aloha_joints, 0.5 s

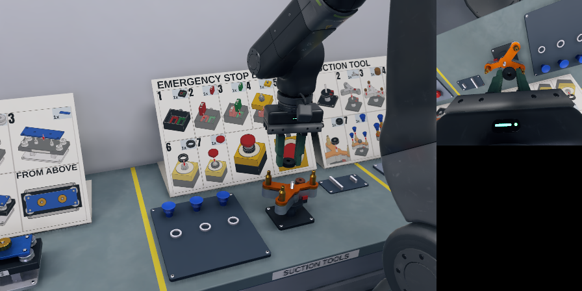R joints 16 28 101 0 50 -161, 431 -175 152, 1 0 -100, 58 81 1, 29. Torso joints 509. Base. Camera 8 401 548, 67 -59 -46, -67 -75 -1
[0.283, 0.485, 1.771, 0.007, 0.879, -2.806, 0.26, 0.509, 0.000, 0.000, 0.000]

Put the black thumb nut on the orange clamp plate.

[0.310, 0.477, 1.785, -0.001, 0.876, -2.907, 0.17, 0.509, 0.000, 0.000, 0.000]
